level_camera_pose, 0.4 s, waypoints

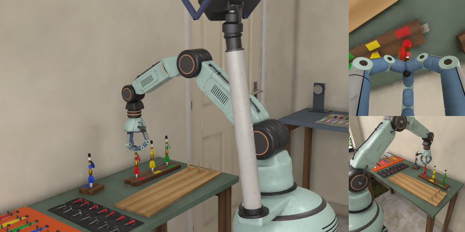R -177 539 1765, 0 100 0, -100 0 6, 3, tips 0 -9 129, 9 0 128, -8 7 128. Base. Camera 679, -1 22 98, 100 2 0
R456635691500600500400500506003t500500500i500500500m500500500 B500500500

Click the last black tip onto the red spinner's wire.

R456634691500600499400500506000t500510493i484498491m512487490
